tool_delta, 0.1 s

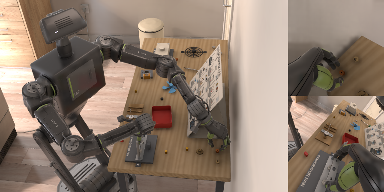R -100 1239 1161, -19 98 3, 18 0 98, 65, tips 15 5 124, 24 84 125, 6 85 125, -10 42 56, -22 42 51. L 245 1292 1121, 0 100 0, -93 0 36, 28, tips 15 -25 125, 24 -69 125, 6 -68 125, -10 -40 66, -21 -39 59. Base. Camera 2193, -4 65 76, 100 7 0

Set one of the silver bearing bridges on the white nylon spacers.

R500501503499501500485t501524498i499487499m500489498r500499501l500500500 L500500500t500500500i500500500m500500500r500500500l500500500 B500500500
